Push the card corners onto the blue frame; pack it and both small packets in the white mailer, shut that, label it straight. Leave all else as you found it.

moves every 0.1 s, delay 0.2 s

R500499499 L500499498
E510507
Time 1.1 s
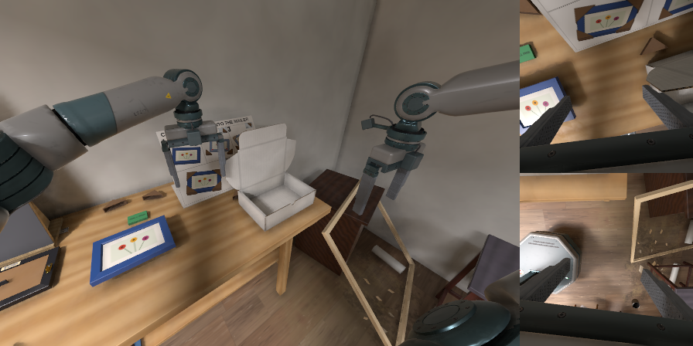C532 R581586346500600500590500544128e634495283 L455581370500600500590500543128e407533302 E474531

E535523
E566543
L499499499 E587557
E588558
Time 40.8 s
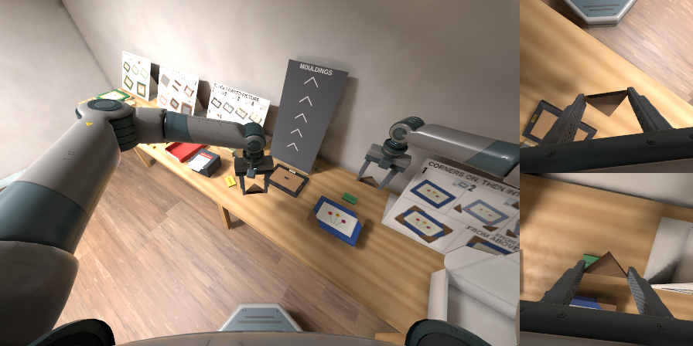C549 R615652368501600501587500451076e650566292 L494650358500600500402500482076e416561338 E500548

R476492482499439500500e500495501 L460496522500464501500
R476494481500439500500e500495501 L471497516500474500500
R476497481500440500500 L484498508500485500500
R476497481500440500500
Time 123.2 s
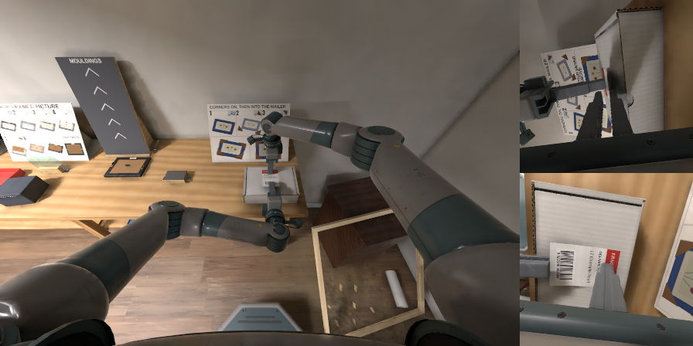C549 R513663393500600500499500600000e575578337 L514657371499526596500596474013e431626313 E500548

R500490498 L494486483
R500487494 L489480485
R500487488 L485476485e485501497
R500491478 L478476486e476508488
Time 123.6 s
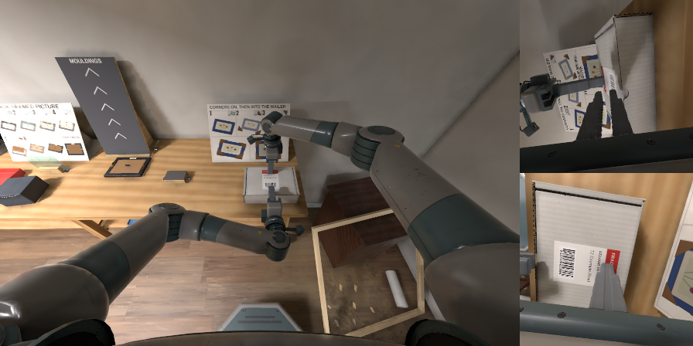C549 R514662393500600500499500600000e575577337 L513656364499526596500596474013e431627312 E500548

R500495471 L473476489e469515479
R500502474 L466478492e463517474
R500508482 L463478495501500500516e461510478
R500512492 L461479496
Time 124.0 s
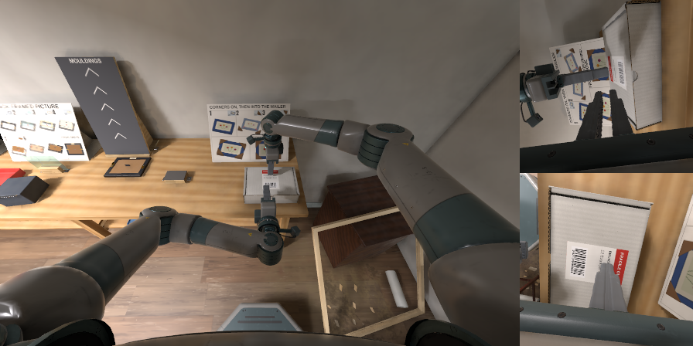C549 R514659387500600500499500600000e580576337 L507648360499527596500596473013e424629309 E500548

R500513497 L460480497501500500536
R500509498 L459483498
R500503498 L460485498501500500521
R500495498 L464487498e464485495
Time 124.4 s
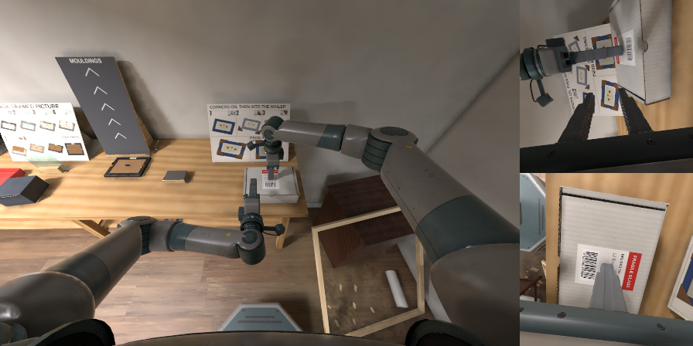C549 R514662384500600500499500600000e582578336 L494641358499527596500596473059e411630303 E500548

R500490498 L471489498e471486497
R500486495 L482492499
R501487490
R501491479e510494499
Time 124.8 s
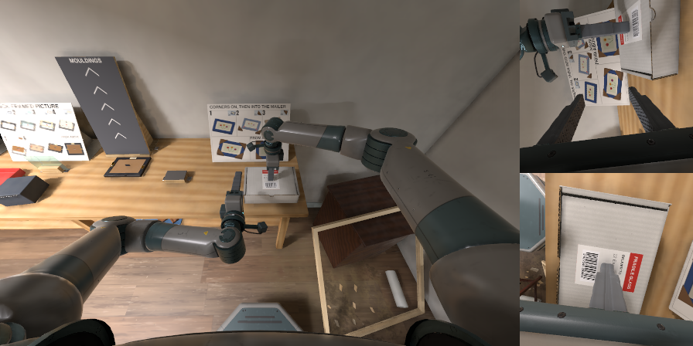C549 R514662383500600500499500600000e583578336 L481636358500526597500597474080e398626301 E500548

R501496472
R501502475
R501508483
R500512492
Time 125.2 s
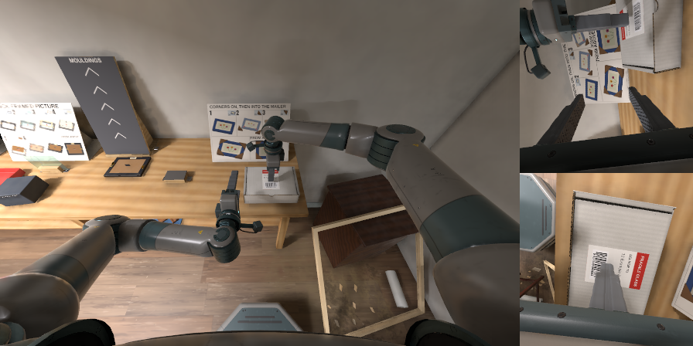C549 R514659378500600500499500600000e586575336 L479635358500526597500597474080e395625300 E500548

R500513496
R500510499
hold
R500501499
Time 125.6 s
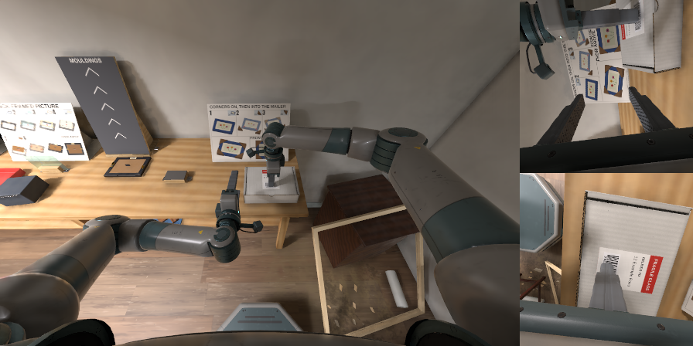C549 R514662374500600500499500600000e587578335 L479635358499526597500597474080e396625301 E500548

hold
hold
hold
hold
R500495499
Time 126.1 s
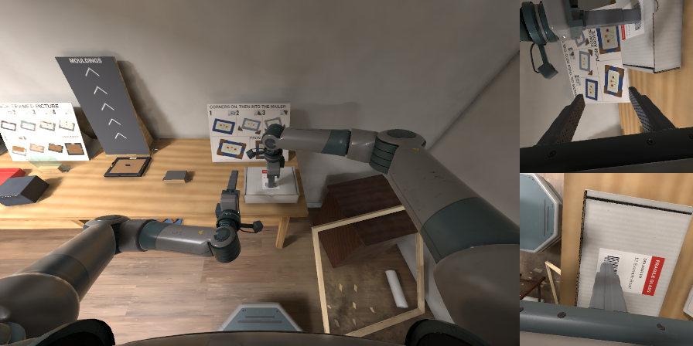C549 R514663374500600500499500600000e587578335 L479635358499526597500597474080e396625301 E500548

R500488499
R500480499
R501474499500500500510
R505466498
R510458497500500500538
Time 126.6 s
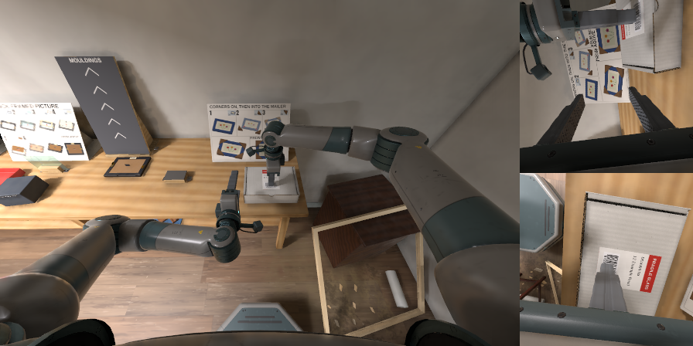C549 R514659374500600500499500600000e588577335 L479635358499526597500597474080e396625300 E500548

R520453495e522471498
R530453493500500500528
R536455492
R535458491500500500512
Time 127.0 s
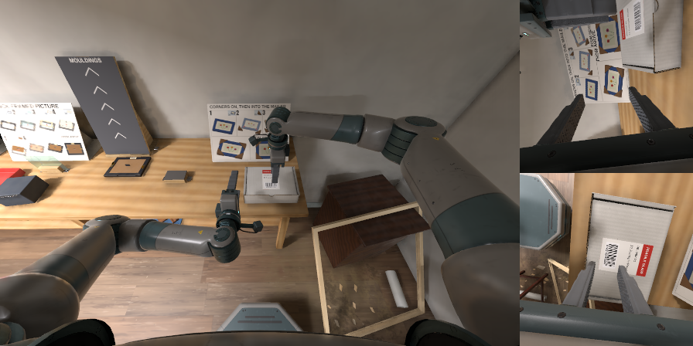C549 R518646373500600500499500600055e592570335 L479635358499526597500597474080e396625300 E500548

R529466493
R521475494
R512485496
hold
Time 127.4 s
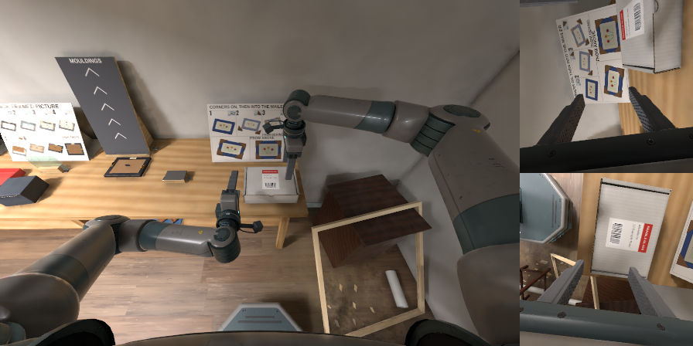C549 R529632371500600501499499600080e604561332 L479635358499526597500597474080e395625301 E500548

R501498498499500500500
hold
hold
hold
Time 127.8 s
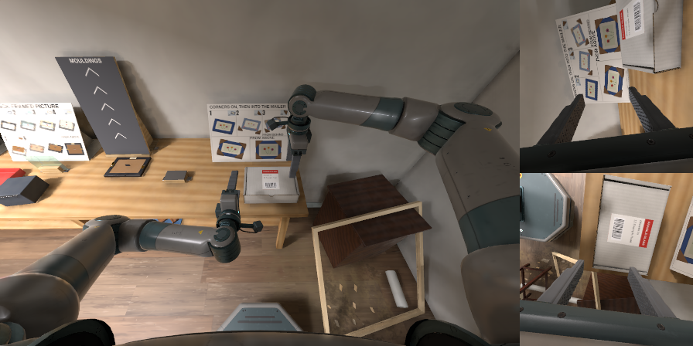C549 R531630370500600500499500600080e607559331 L479635358499526597500597474080e395625300 E500548

hold
R500499499
hold
hold
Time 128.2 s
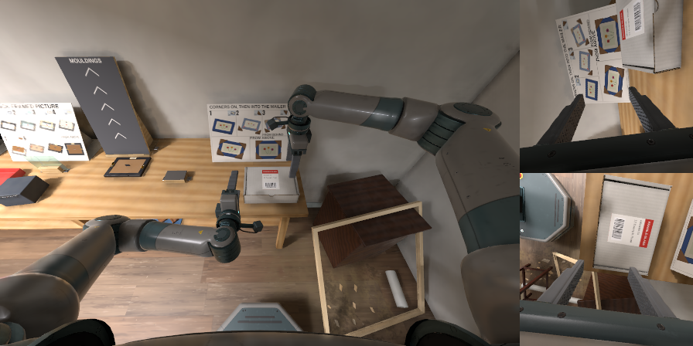C549 R531630370500600500499500600080e606559331 L479635358499526597500597474080e395625301 E500548

hold
hold
hold
hold
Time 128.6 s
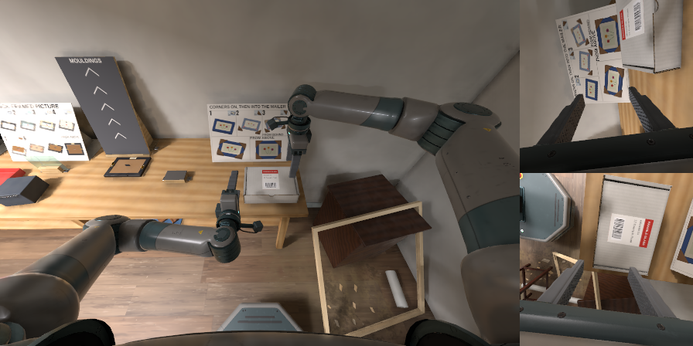C549 R531630370500600500499500600080e606559331 L479635358499526597500597474080e395625300 E500548

done
